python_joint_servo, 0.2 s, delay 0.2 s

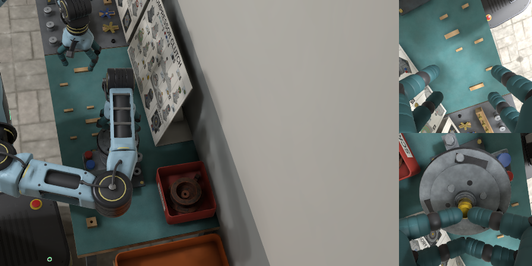R joints 86 37 -80 113 -90 99 101, 408 -96 197, 0 0 -100, -91 42 0, 4, tips 19 -10 108, 19 10 108, -19 5 107, -19 -5 107. L joints 96 49 -78 127 -77 101 -130, 354 138 251, 0 0 -100, -87 49 0, 58, tips 19 37 131, 19 -37 131, -19 -36 132, -19 37 131. Torso joints 694. Base. Camera 135 -960 1553, 30 48 -82, 93 -35 13
right.servo_j([1.507, 0.653, -1.390, 1.978, -1.565, 1.723, 1.758])
right.gripper.move(0.004)
right.move_thumb(0.019, -0.010, 0.108)
right.move_index(0.019, 0.010, 0.108)
right.move_middle(-0.019, 0.005, 0.107)
right.move_ring(-0.019, -0.005, 0.107)
left.servo_j([1.673, 0.851, -1.360, 2.209, -1.345, 1.758, -2.273])
left.gripper.move(0.058)
left.move_thumb(0.019, 0.037, 0.131)
left.move_index(0.019, -0.037, 0.131)
left.move_middle(-0.019, -0.036, 0.132)
left.move_ring(-0.019, 0.037, 0.131)
torso.move(0.694)
base.move(0.000, 0.000, 0.000)

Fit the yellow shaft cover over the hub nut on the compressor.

right.servo_j([1.514, 0.657, -1.379, 1.985, -1.551, 1.731, 1.762])
right.gripper.move(0.000)
right.move_thumb(0.019, 0.003, 0.097)
right.move_index(0.019, -0.010, 0.087)
right.move_middle(-0.019, -0.013, 0.089)
right.move_ring(-0.019, 0.013, 0.089)
left.servo_j([1.675, 0.851, -1.358, 2.210, -1.343, 1.760, -2.271])
left.move_index(0.019, -0.038, 0.131)
left.move_middle(-0.019, -0.037, 0.132)
left.move_ring(-0.019, 0.037, 0.132)
